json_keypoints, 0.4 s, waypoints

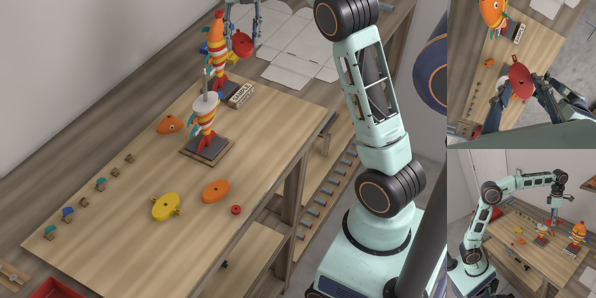R 507 -227 332, 0 0 -100, -77 -64 0, 52. Base. Camera -76 821 1121, 37 -61 -70, -85 -52 0
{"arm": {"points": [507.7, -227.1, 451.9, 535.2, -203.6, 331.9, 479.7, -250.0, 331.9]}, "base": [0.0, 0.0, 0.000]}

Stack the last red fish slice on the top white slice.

{"arm": {"points": [536.1, -160.7, 449.6, 569.3, -151.9, 329.7, 503.4, -168.9, 329.5]}, "base": [-0.1, 0.1, 0.000]}
